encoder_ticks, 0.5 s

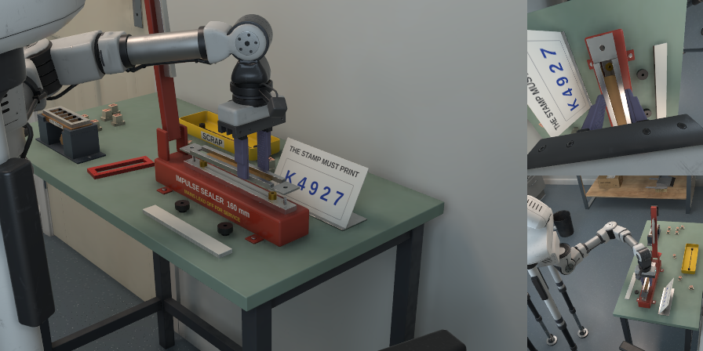R joints -33 97 80 106 81 97 40, 691 -169 101, 0 -1 -100, -91 41 -1, 35. Torso joints 525. Base. Camera -391 -657 609, 84 36 -40, 39 -92 -1
1672,3146,2963,3251,2969,3149,2506,35,525,0,0,2048

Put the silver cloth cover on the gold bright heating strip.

1672,3138,2972,3256,2979,3142,2515,27,525,0,0,2048
